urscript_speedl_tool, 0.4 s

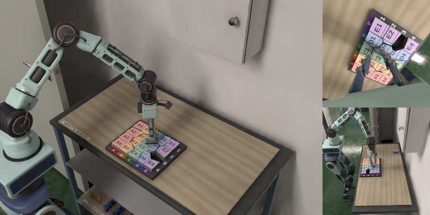R -79 1173 1207, 1 100 0, 6 0 -100, 42. Base. Camera 2094, -2 65 76, 100 3 0

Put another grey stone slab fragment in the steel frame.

speedl(in_tool([0.000, 0.000, 0.024, 0.00, 0.00, 0.00]), a=5)
rq_move(188)
set_base([0.000, 0.000, 0.000])
